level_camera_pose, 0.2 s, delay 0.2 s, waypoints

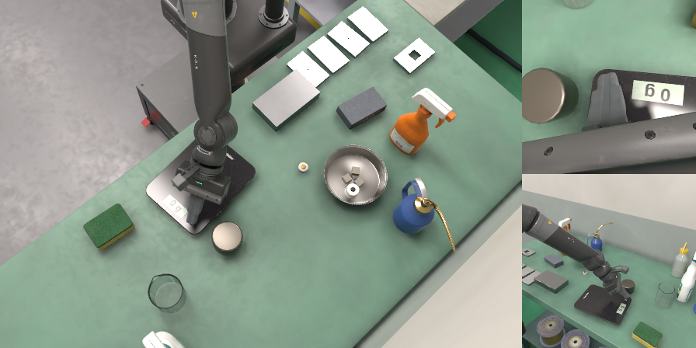R -102 1147 335, -24 76 -60, -93 0 37, 0. Camera 2096, 4 93 36, 100 -4 0
R475787334476576440407500537000

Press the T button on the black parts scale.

R474791333476576440407500537000
